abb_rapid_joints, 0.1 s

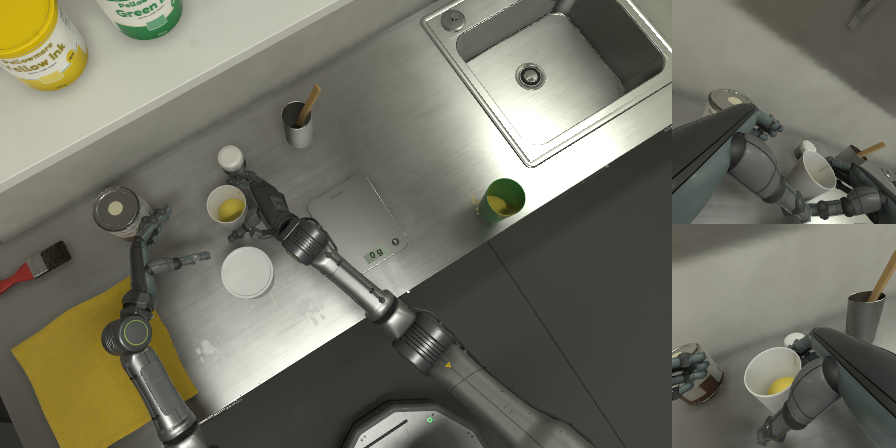R joints 62 -2 51 2 -52 68, 951 26 76, 36 65 -67, 87 -49 -1, 114, tips 18 -13 147, 25 124 148, 4 125 149, -15 125 145, -33 122 123. L joints 58 19 51 64 -52 29, 940 144 136, 16 -89 -42, -98 -17 0, 114, tips 18 13 147, 25 -124 148, 5 -125 149, -15 -125 145, -33 -119 124. Torso joints 711. Camera 555 -11 1267, 20 -12 -97, -53 -85 0
T_ROB_R: MoveAbsJ [62.0,-2.4,51.4,2.5,-52.1,67.6], vmax, fine, tool0;
T_ROB_R: g_MoveTo 114.2;
T_ROB_R: Set_thumb [18.3,-12.6,146.7];
T_ROB_R: Set_index [25.4,124.0,148.5];
T_ROB_R: Set_middle [4.3,124.8,149.2];
T_ROB_R: Set_ring [-14.7,124.8,145.0];
T_ROB_R: Set_little [-33.1,121.5,123.2];
T_ROB_L: MoveAbsJ [57.7,19.3,51.4,63.7,-51.7,29.3], vmax, fine, tool0;
T_ROB_L: g_MoveTo 114.2;
T_ROB_L: Set_thumb [17.6,13.1,146.8];
T_ROB_L: Set_index [24.9,-124.1,148.3];
T_ROB_L: Set_middle [5.0,-124.9,149.5];
T_ROB_L: Set_ring [-15.3,-125.3,145.1];
T_ROB_L: Set_little [-32.6,-118.9,124.5];
Set_torso [711.2];

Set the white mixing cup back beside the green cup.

T_ROB_R: MoveAbsJ [62.2,-2.7,50.1,2.1,-50.3,67.9], vmax, fine, tool0;
T_ROB_R: Set_thumb [18.2,-13.5,146.9];
T_ROB_R: Set_index [25.4,124.4,148.7];
T_ROB_R: Set_middle [4.3,124.9,149.2];
T_ROB_R: Set_ring [-14.7,125.0,145.0];
T_ROB_R: Set_little [-33.4,123.4,122.6];
T_ROB_L: g_MoveTo 114.0;
T_ROB_L: Set_thumb [17.7,13.2,147.1];
T_ROB_L: Set_index [24.9,-124.1,148.4];
T_ROB_L: Set_middle [5.1,-125.0,149.4];
T_ROB_L: Set_ring [-15.3,-125.5,145.1];
T_ROB_L: Set_little [-33.4,-122.7,122.5];
